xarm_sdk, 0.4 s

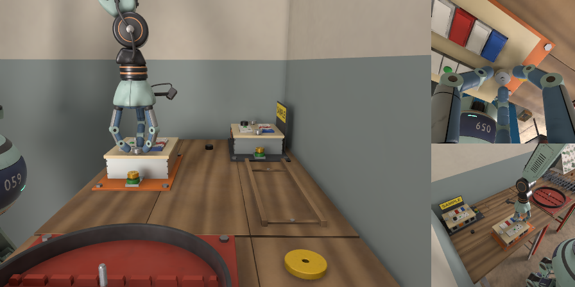R 344 29 84, 0 0 -100, -8 -100 0, 33, tips 0 -25 147, 22 12 147, -20 12 147. Base. Camera 464 -718 271, 8 97 -24, 100 -8 0
arm.set_servo_cartesian([343.8, 29.1, 84.5, 179.9, 0.2, -4.4])
arm.set_gripper_position(196)
arm.move_thumb(0.0, -24.7, 146.7)
arm.move_index(21.5, 12.2, 147.0)
arm.move_middle(-20.5, 11.8, 147.0)
base.move(0.0, 0.0, 0.0)

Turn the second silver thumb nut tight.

arm.set_servo_cartesian([343.5, 29.6, 76.7, 180.0, 0.2, -4.5])
arm.move_index(21.8, 12.5, 147.1)
arm.move_middle(-19.7, 11.4, 147.1)
base.move(0.1, -0.2, 0.0)
